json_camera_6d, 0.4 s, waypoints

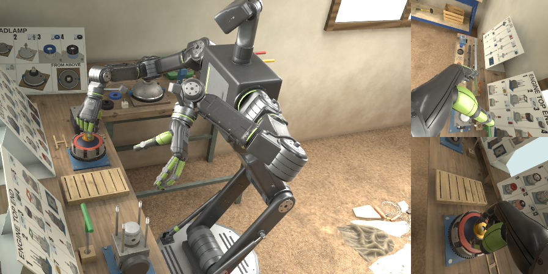R -429 -14 1807, -13 81 57, -21 54 -81, 21, tips 16 23 124, 16 74 125, 6 43 74, -10 40 66, -21 39 60. L -143 71 1191, -82 58 5, -50 -75 43, 96, tips 15 12 123, 21 -106 124, 4 -106 125, -13 -107 122, -28 -104 102. Base. Camera 1186, 14 -81 -57
{"right": {"position": [-0.429, -0.014, 1.807], "rotation": [0.969, 0.226, -0.102, -0.212, 0.543, -0.812], "gripper": 0.021, "thumb": [0.016, 0.023, 0.124], "index": [0.016, 0.074, 0.125], "middle": [0.006, 0.043, 0.074], "ring": [-0.010, 0.040, 0.066], "little": [-0.021, 0.039, 0.060]}, "left": {"position": [-0.143, 0.071, 1.191], "rotation": [-0.286, -0.329, -0.900, -0.502, -0.748, 0.433], "gripper": 0.096, "thumb": [0.015, 0.012, 0.123], "index": [0.021, -0.106, 0.124], "middle": [0.004, -0.106, 0.125], "ring": [-0.013, -0.107, 0.122], "little": [-0.028, -0.104, 0.102]}, "base": [0.000, 0.000, 0.000]}

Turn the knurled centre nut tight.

{"right": {"position": [-0.451, 0.000, 1.785], "rotation": [0.969, 0.226, -0.099, -0.212, 0.554, -0.806], "gripper": 0.018, "thumb": [0.016, 0.024, 0.124], "index": [0.015, 0.071, 0.126], "middle": [0.006, 0.043, 0.074], "ring": [-0.010, 0.040, 0.066], "little": [-0.021, 0.040, 0.058]}, "left": {"position": [-0.148, 0.073, 1.192], "rotation": [-0.287, -0.328, -0.900, -0.503, -0.747, 0.434], "gripper": 0.096, "thumb": [0.015, 0.012, 0.123], "index": [0.021, -0.106, 0.124], "middle": [0.004, -0.106, 0.125], "ring": [-0.013, -0.107, 0.122], "little": [-0.028, -0.104, 0.102]}, "base": [0.000, -0.001, -0.001]}
